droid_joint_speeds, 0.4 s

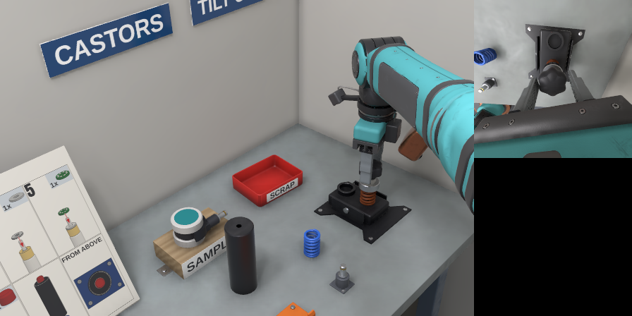R joints 49 13 88 0 78 121, 543 -551 114, 0 0 -100, 17 -99 0, 54. Camera 183 246 722, 55 -62 -56, -78 -63 -7

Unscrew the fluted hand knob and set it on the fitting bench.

[0.00, 0.00, 0.01, 0.00, -0.01, 1.43, 0.51]
